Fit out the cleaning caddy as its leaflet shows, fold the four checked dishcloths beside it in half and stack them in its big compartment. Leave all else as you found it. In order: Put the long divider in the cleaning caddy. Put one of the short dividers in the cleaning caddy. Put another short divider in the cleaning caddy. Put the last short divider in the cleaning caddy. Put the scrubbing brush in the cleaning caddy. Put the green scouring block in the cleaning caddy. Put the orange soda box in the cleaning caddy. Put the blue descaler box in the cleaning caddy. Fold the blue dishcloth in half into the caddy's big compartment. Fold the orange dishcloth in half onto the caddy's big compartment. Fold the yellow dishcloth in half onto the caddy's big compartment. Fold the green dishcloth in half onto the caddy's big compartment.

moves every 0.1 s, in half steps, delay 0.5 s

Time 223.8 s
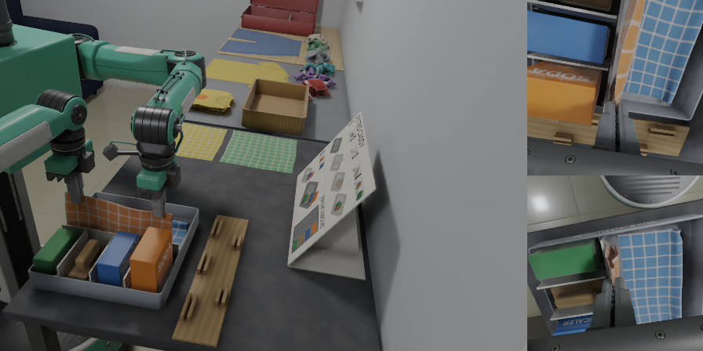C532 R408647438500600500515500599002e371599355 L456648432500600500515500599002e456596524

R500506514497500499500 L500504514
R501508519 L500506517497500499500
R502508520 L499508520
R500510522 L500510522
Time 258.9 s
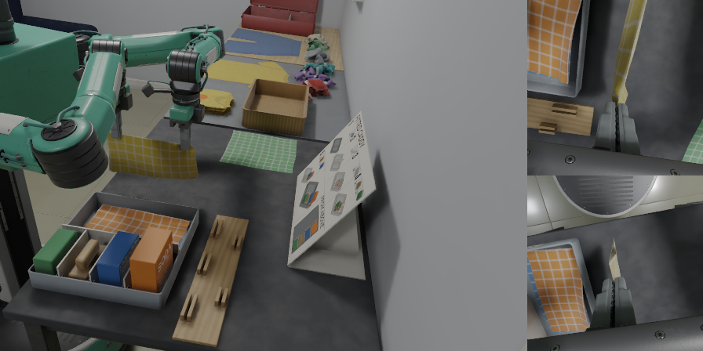C532 R414637493500600501515499599001e422596403 L462637486500600500515500599002e465592577

R491498431e436474428 L492500432e492492432
R491498434e435484431 L492498432
R491498434e437504437 L492498432
R492500432e436512442 L495498433
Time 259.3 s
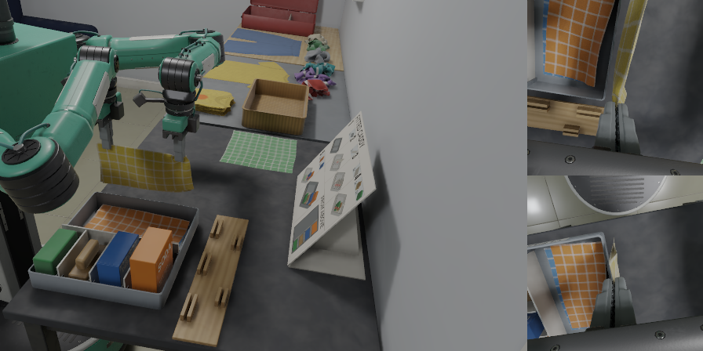C532 R413637478500600501514499599001e413599388 L460637471500600500515500599002e466591562

R493502434 L493500434
R493504434 L492504435
R492512440 L492512440
R491520445 L492520447
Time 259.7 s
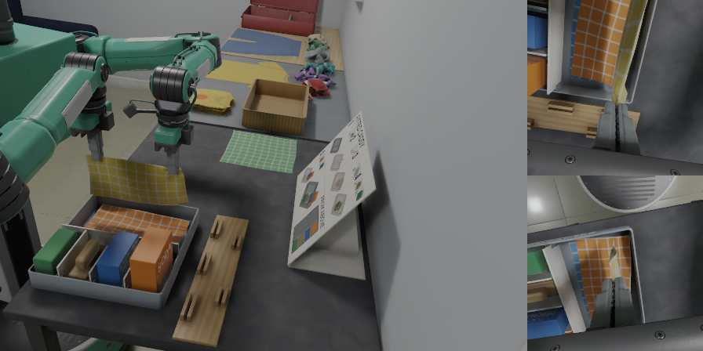C532 R411637463500600501514499599001e399596373 L459637456500600501515500599002e463590548

R492526457 L492526457
R494530467 L494530467
R497530478 L495528479
R498528487 L496526488
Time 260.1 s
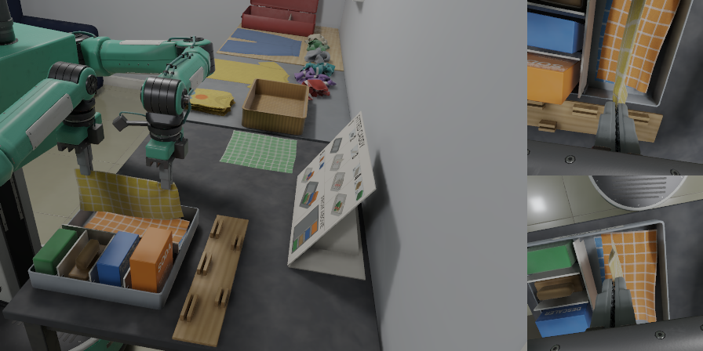C532 R409638448500600501515499599001e385600362 L458639441500600501515499599002e460591533

R497522492 L497522492
R498516497 L499516496
R497506499 L499508498
R498500501
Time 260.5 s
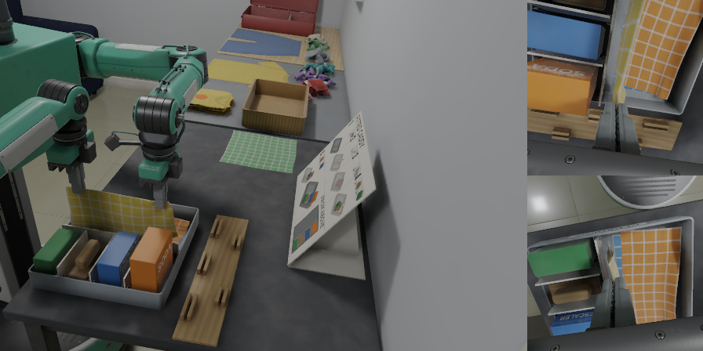C532 R408646440500600501515499599001e375605356 L456646433500600500515500599002e457594526

hold
hold
hold
hold
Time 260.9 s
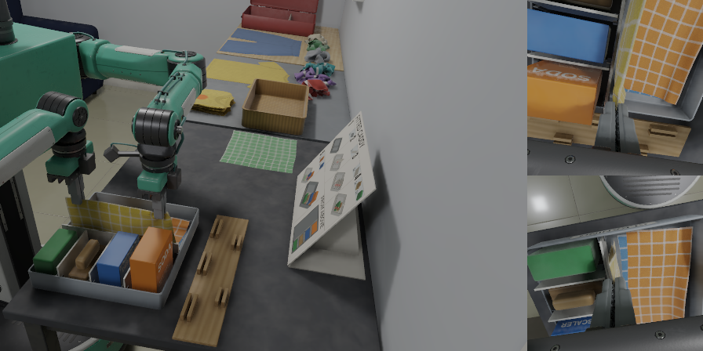C532 R408649438500600501515499599001e373608355 L457650431500600500515500599002e457597524

hold
hold
hold
R499498506 L498498504
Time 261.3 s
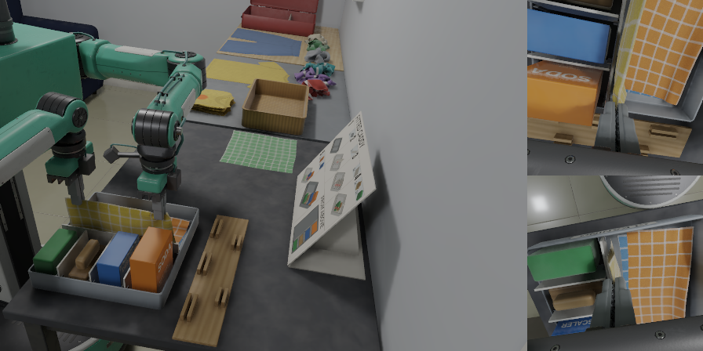C532 R408649438500600501515499599001e373608355 L456650431500600500515500599002e457597524

L499498506
hold
hold
hold
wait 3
